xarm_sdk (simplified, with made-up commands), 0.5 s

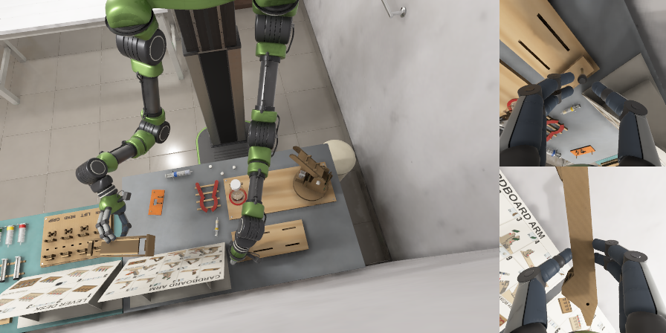R 660 -400 1172, 99 13 8, -2 -42 91, 25, tips 0 -21 144, 12 21 147, -12 20 146. L 751 -20 920, 0 0 -100, 70 -71 -1, 26, tips 0 22 145, 12 -21 147, -12 -21 147. Base. Camera 858 12 2096, -36 5 -93, 17 98 -1
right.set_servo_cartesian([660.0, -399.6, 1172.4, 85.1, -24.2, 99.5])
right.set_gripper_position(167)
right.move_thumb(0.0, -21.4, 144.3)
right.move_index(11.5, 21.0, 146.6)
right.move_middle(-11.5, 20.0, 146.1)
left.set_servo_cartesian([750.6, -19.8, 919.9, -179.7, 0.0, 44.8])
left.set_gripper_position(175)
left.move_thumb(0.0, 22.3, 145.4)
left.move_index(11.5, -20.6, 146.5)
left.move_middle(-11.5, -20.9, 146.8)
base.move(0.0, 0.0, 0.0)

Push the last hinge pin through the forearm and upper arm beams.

right.set_servo_cartesian([660.1, -399.6, 1172.5, 85.1, -24.2, 99.5])
right.set_gripper_position(69)
right.move_thumb(0.0, 5.9, 132.1)
right.move_index(11.5, -5.7, 134.8)
right.move_middle(-11.5, -5.8, 134.3)
left.set_servo_cartesian([752.3, -19.5, 901.5, -180.1, 0.1, 44.8])
left.set_gripper_position(176)
left.move_thumb(0.0, 21.7, 145.2)
left.move_index(11.5, -20.0, 146.6)
left.move_middle(-11.5, -20.4, 146.4)
base.move(-0.1, 0.1, 0.0)
